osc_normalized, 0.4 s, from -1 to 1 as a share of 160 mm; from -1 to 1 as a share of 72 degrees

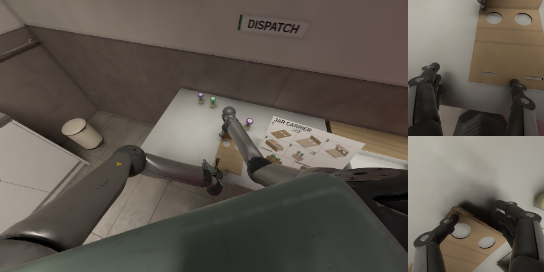R 596 -333 29, 1 -15 -99, 14 -98 15, 67, tips 0 -42 144, 23 43 147, 0 43 147, -23 43 146. L 396 -168 24, 61 -28 -74, -50 -86 -9, 126, tips 0 75 145, 23 -74 147, 0 -74 147, -23 -74 147. Base. Head -16 56. Camera 121 -20 815, 54 -15 -83, -27 -96 0

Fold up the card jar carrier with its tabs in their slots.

[-0.060, 0.064, 0.019, -0.044, 0.007, -0.089, -0.29, 0.000, -0.034, 0.005, 0.000, 0.007, 0.000, 0.000, 0.018, 0.000, 0.000, 0.030, 0.008, 0.000, 0.000, 0.000, 0.000, 0.000, 0.000, -0.85, 0.000, 0.000, 0.000, 0.000, 0.000, 0.000, 0.000, 0.000, 0.000, 0.000, 0.000, 0.000, 0.000, 0.000, 0.000, 0.000, 0.000]
